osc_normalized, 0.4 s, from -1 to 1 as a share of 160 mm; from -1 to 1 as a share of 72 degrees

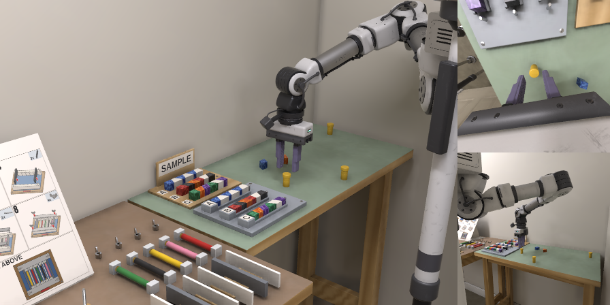R 598 131 61, 0 0 -100, 94 34 0, 35. Base. Camera -589 1162 701, 76 -54 -36, -57 -82 1

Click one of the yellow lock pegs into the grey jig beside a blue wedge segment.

[0.007, 0.005, -0.063, 0.000, 0.000, 0.000, 0.36, 0.000, 0.000, 0.000]
